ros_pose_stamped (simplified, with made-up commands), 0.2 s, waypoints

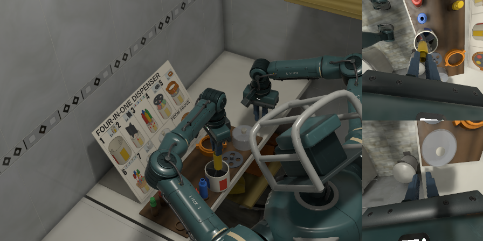R 519 -323 115, -1 0 -100, 92 39 -1, 16. L 464 -69 184, 0 -1 -100, 97 -25 1, 14. Base. Camera -467 706 1450, 60 -42 -68, -64 -76 -9
right_pose: {position: {x: 0.5192, y: -0.3226, z: 0.1149}, orientation: {x: -0.552, y: -0.834, z: 0.002, w: 0.002}}
right_gripper: {position: 0.0156}
left_pose: {position: {x: 0.4638, y: -0.0692, z: 0.1841}, orientation: {x: 0.791, y: 0.612, z: 0.000, w: 0.004}}
left_gripper: {position: 0.0140}
base: {forward: 0.0000, left: 0.0000, turn_left: 0.000}

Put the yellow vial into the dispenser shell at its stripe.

right_pose: {position: {x: 0.5192, y: -0.3225, z: 0.1151}, orientation: {x: -0.552, y: -0.834, z: 0.002, w: 0.002}}
left_pose: {position: {x: 0.4676, y: -0.0874, z: 0.1793}, orientation: {x: 0.785, y: 0.620, z: 0.002, w: 0.008}}
left_gripper: {position: 0.0111}
